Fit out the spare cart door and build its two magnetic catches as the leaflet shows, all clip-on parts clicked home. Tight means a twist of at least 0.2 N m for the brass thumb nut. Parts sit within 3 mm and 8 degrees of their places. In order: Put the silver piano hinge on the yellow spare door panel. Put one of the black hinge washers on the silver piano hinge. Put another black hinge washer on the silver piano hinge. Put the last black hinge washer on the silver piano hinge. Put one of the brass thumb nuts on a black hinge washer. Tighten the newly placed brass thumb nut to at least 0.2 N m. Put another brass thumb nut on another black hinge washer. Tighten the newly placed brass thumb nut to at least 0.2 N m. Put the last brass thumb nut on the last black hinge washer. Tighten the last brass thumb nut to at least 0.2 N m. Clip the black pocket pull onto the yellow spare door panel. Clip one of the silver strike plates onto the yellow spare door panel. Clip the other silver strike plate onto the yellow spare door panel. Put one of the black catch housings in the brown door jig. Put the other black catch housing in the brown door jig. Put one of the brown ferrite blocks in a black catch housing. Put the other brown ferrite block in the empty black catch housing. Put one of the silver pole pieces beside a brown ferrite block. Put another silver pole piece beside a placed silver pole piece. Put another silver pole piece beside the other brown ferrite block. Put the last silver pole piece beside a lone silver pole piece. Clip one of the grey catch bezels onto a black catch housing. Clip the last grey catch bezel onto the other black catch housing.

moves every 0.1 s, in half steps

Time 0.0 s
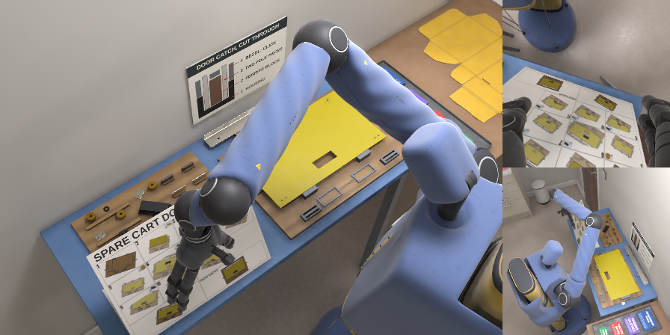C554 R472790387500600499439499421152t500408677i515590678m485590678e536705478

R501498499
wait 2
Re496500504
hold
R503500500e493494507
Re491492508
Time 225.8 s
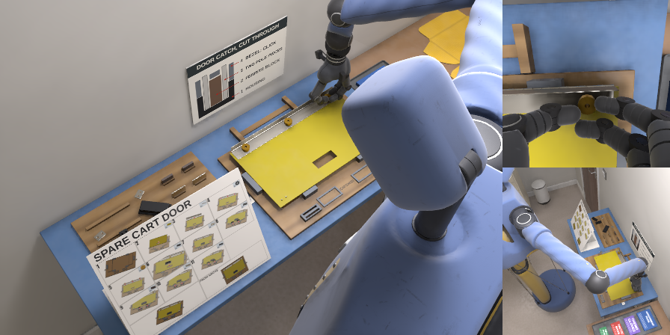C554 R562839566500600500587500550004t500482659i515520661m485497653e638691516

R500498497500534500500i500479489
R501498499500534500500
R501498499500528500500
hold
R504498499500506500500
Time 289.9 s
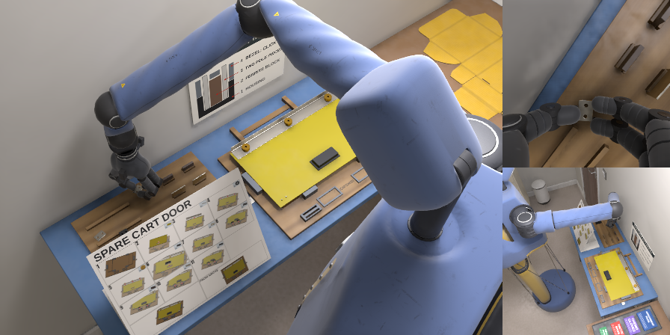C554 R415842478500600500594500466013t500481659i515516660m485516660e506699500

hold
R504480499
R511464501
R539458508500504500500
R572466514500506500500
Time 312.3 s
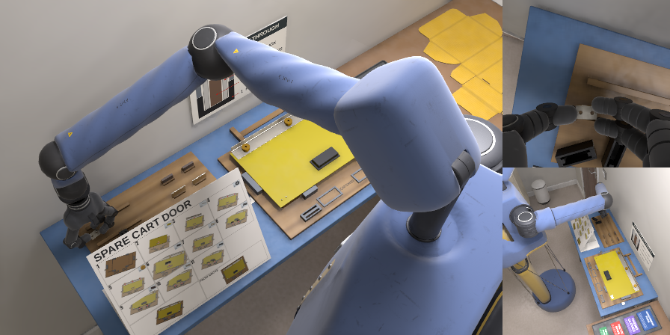C554 R389842441497600503565499576019t500477658i515516658m485522661e480707476

R514466501
R543468512
R574480522500502500500
R596488532500506500500
R609494537
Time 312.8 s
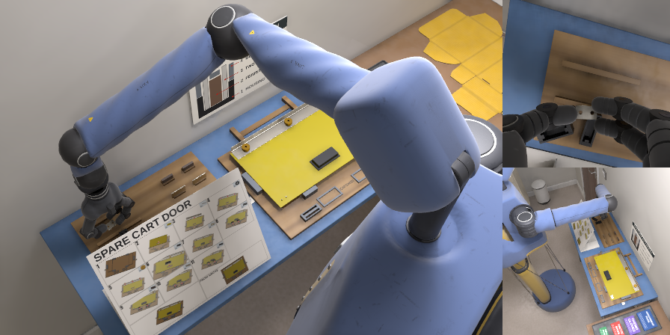C554 R400836445497600504566499575019t500477658i515516658m485522661e492702489

R613498536499504499500
R611498534499506499500
R611498534500506497500
R610498536500506497500
R610498536499506499500e592494552
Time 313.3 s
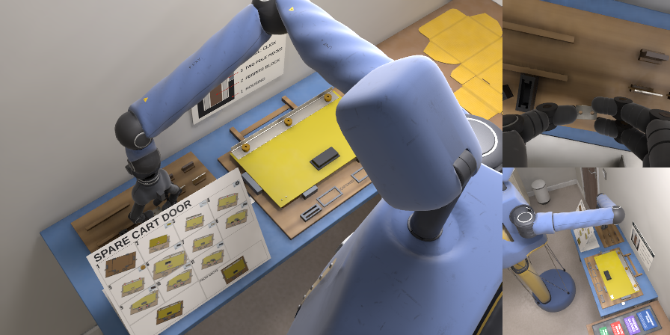C554 R431836456497600504570499572019t500477658i515516658m485522661e517701507

R610498536e595488549
R613498536500504497500
R610498536500506497500
R610498536499506499500
R611498534500506500500
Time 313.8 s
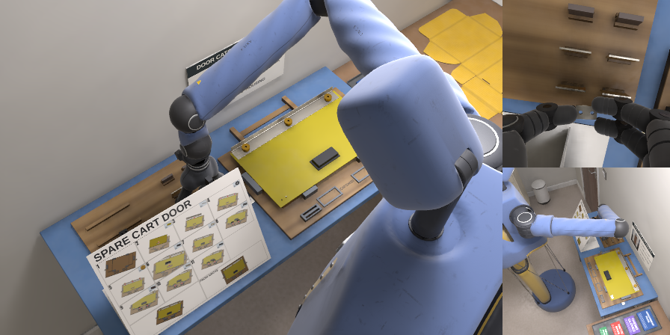C554 R466836468497600504574499568019t500477658i515516658m485522661e546699520

R613498530
R613498524500504497500e605492521
R614498513500506497500e607494517
R613496500500506500500e609498510
R615496488500506500500e609496507
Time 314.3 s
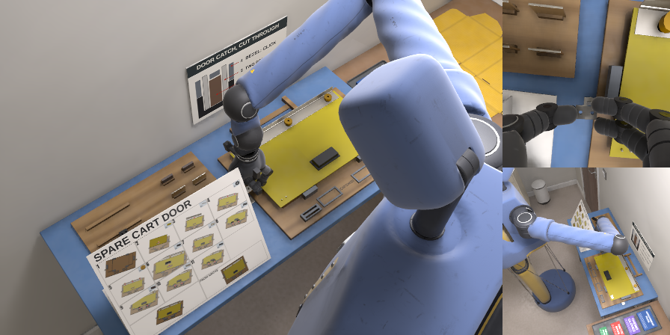C554 R494836474498600504577499564019t500477658i515516658m485522661e576697525

R613496479499506499500
R602496476500504497500
R589500476501504499500
R561504481
R536506486499502499500
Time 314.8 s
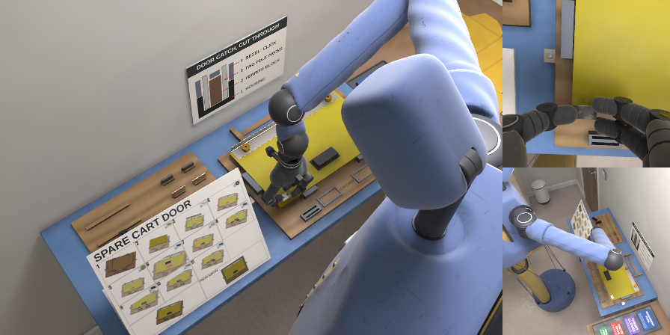C554 R522836469498600504579499561019t500477658i515516658m485522661e599698525

R515504492
hold
R500498497
hold
R499498499t500504499m500492496
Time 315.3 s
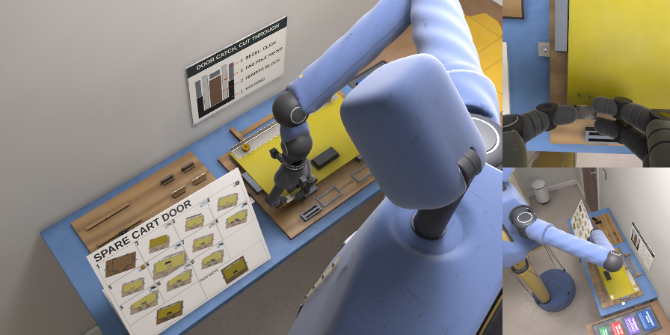C554 R525838468498600504580499560019t500477658i515516658m485522661e600699525

R490502507
R481508515e493500501
R482512513e493500501
R491514508e499506499
R499514501e503504500
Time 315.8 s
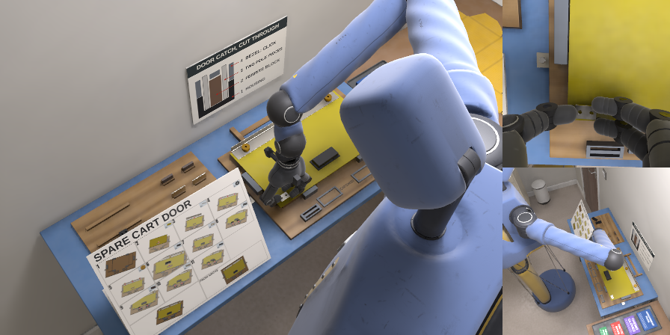C554 R522841472499600504580499560019t500477659i515516658m485521660e597699525

R502510496e504506499
R499502496
hold
hold
R500498497
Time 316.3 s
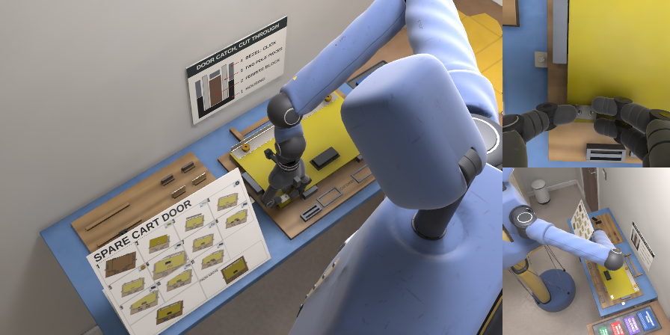C554 R522842472498600504580499560019t500477659i515516658m485521660e597700525

hold
hold
R500500497
hold
hold
Rt500503499m500495498
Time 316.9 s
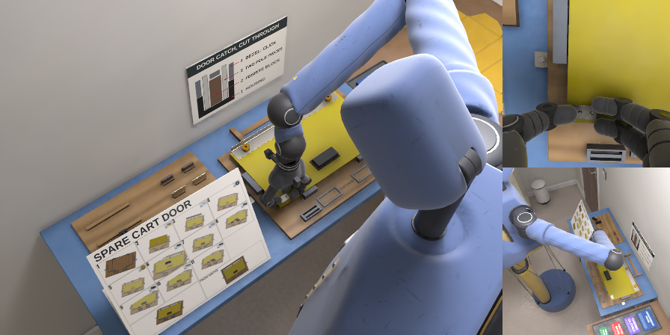C554 R522843472498600504580499560019t500477659i515516658m485521660e597700525

Rt500501499m500498499
Rt500499500i500501500m500501500
Rt500498500i500502500m500502500
Rt500496500i500504500m500504500
Rt500495500i500506500m500504500
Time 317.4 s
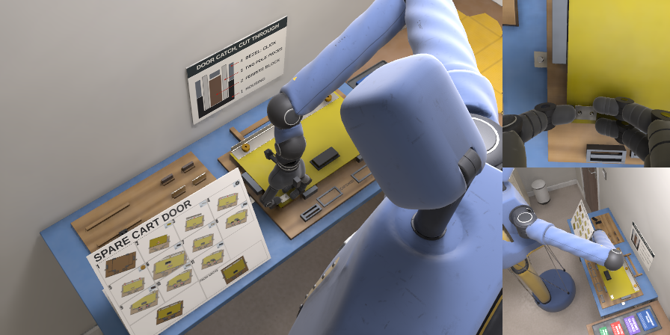C554 R522843472498600504580499560023t500475659i515518658m485523660e597700525

Ri500506500
Rt500497500
Rt500499500
Ri500501501
Rt500501500i500502501
R500494497t500502500
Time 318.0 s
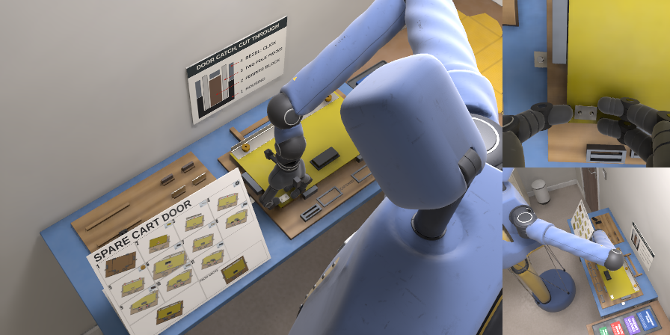C554 R522843472498600504580499560031t500471659i515524659m485526660e597700525

R500490500499500499500
R500488500496500498500i500501501
R500490500493500498500
hold
R501498499499500499500
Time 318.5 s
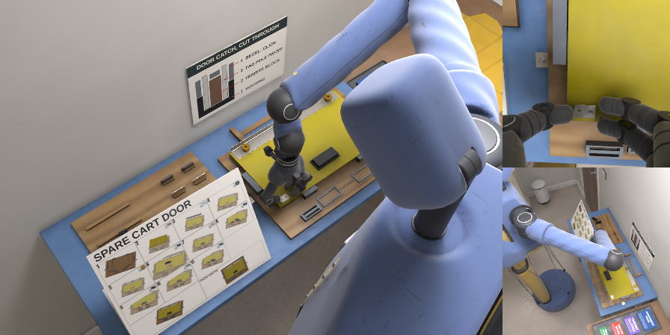C554 R522841472499600500580500560030t500473659i515525660m485526660e598699525

hold
hold
Rt500504500i500496500m500496500
Rt500505500i500495500m500495500
Rt500505500i500495500m500495500
Rt500503500i500496500m500495500
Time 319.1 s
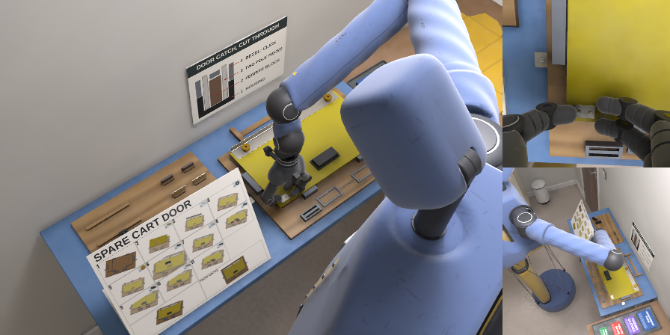C554 R522841472500600500580500560023t500477659i515522660m485522660e598699525

Rt500503500m500497500
Rt500502498i500497499m500497499
Rt500501500i500499500m500499500
Rt500502499i500497499m500497499
Rt500500501i500500501m500501500
Rm500501500
Ri500501500
R500500497
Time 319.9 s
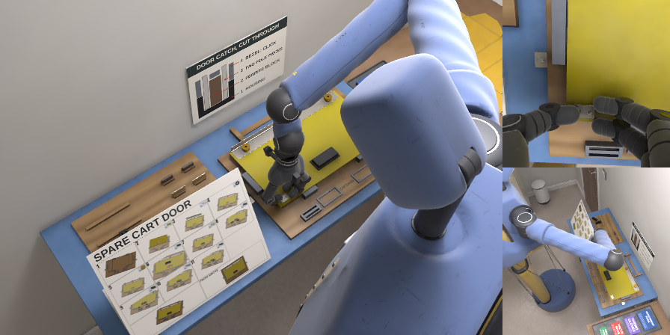C554 R522841472500600500580500560015t500480659i515518660m485518660e598699525

R500504497
R500510497
R500514497
R501518499
R501524499
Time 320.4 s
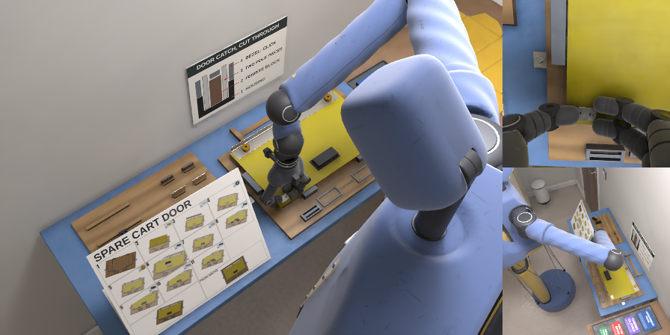C554 R521843472500600500580500560016t500481657i515518660m485519658e598700525

R501522499t500499502m500501502
Rt500502502i500498500m500499502
Rt500505500i500495499m500496501
Rt500509498i500492497m500493499
R503518500t500510497i500493497m500492499
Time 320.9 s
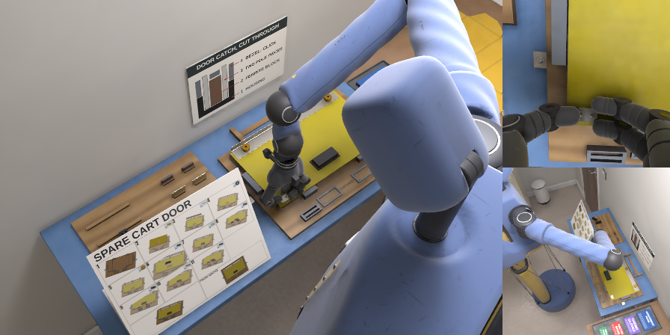C554 R521844472500600500580500561013t500482655i515514658m485519656e597701525

R506508500t500506500i500498499m500495501
R506494500t500499502i500506502m500500503
R504480502t500494503i500511504m500505504
R503468500t500494502i500510503
R502462496t500495502
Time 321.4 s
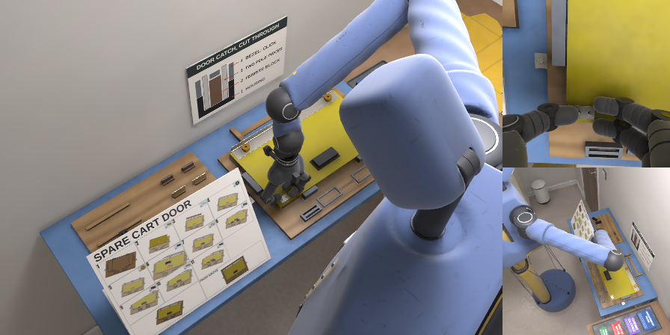C554 R522840473500600500580500560020t500478658i515520659m485520660e599699525

R500468494t500498501
R499482496m500501500
hold
hold
hold
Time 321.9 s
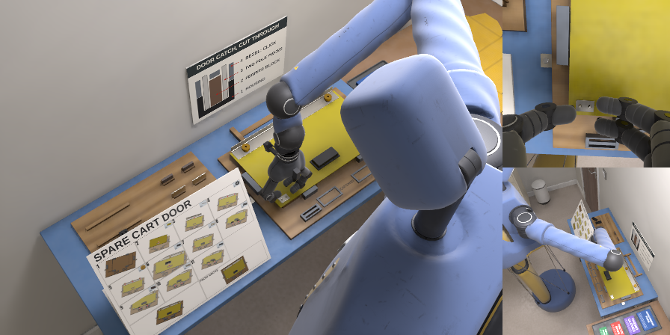C554 R521836472500600500580500560024t500476659i515522660m485522660e600697525

R502494496
R502488496e501492499
R500490497
hold
hold
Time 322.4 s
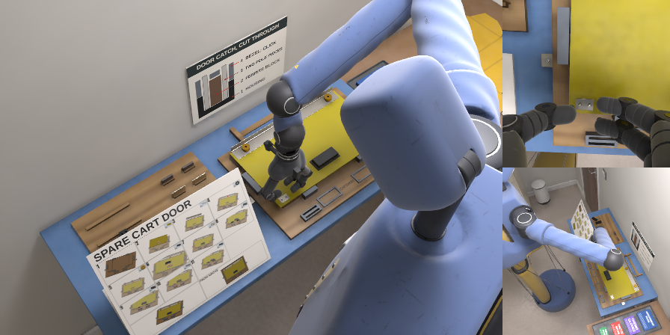C554 R522835472500600500580500560024t500476659i515522660m485522660e600696525

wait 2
Ri500501500
Rt500493507i500508507m500508507
Rt500474517i500529518m500529518
Rt500449519i500546519m500546519
Rt500444511i500553511m500553511
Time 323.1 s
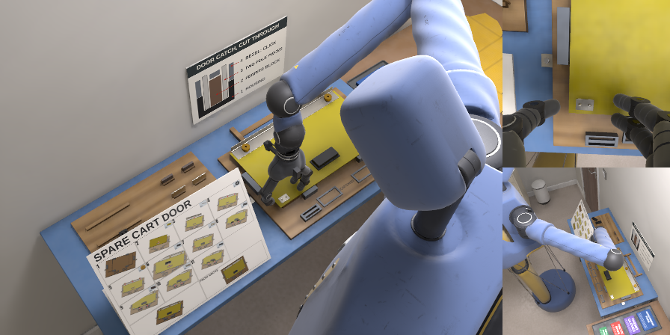C554 R522835472500600500580500560075t500451676i515548677m485548677e600696525

Rt500462502
Rt500478497i500519499
Ri500511498m500511498
hold
R499496496t500504500i500498499m500498499
